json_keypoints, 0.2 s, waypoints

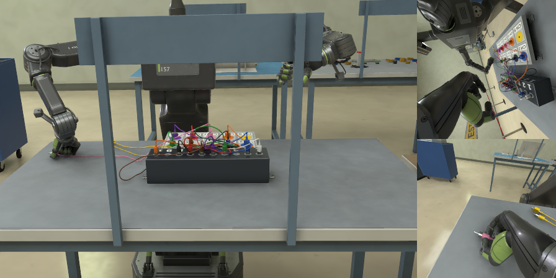R 280 -435 -3, -9 -50 -86, -99 17 1, 0, tips 18 34 106, 19 55 108, 7 44 70, -10 40 62, -21 40 56. L 398 370 271, 67 -56 -49, 64 77 0, 13, tips 18 -27 106, 17 -67 108, 6 -43 74, -10 -40 66, -22 -39 59. Base. Camera 1732 176 530, -95 -4 -31, -3 100 -2
{"right": {"points": [290.6, -375.8, 100.7, 290.0, -437.0, -3.1, 269.9, -433.6, -3.0], "thumb": [18.3, 33.8, 106.3], "index": [18.7, 54.8, 108.1], "middle": [6.7, 43.5, 69.5], "ring": [-9.8, 40.2, 61.7], "little": [-20.9, 39.9, 55.7]}, "left": {"points": [317.5, 437.1, 330.0, 408.2, 383.0, 270.7, 387.1, 357.8, 270.6], "thumb": [17.5, -27.3, 106.1], "index": [17.3, -66.9, 107.6], "middle": [6.4, -43.4, 73.8], "ring": [-9.9, -40.3, 66.0], "little": [-21.5, -38.5, 59.1]}, "base": [0.0, 0.0, 0.000]}

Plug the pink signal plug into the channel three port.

{"right": {"points": [290.0, -376.3, 99.6, 288.8, -437.5, -4.1, 269.1, -434.1, -4.0], "thumb": [21.6, 59.5, 87.3], "index": [25.5, 29.0, 85.6], "middle": [6.7, 43.5, 67.6], "ring": [-9.8, 40.2, 60.0], "little": [-20.9, 39.8, 53.9]}, "left": {"points": [317.4, 437.0, 330.0, 408.1, 382.8, 270.8, 387.1, 357.6, 270.7], "thumb": [17.5, -27.4, 106.1], "index": [17.3, -67.4, 107.8], "middle": [6.4, -43.5, 73.2], "ring": [-10.0, -40.4, 66.2], "little": [-21.1, -38.6, 59.3]}}
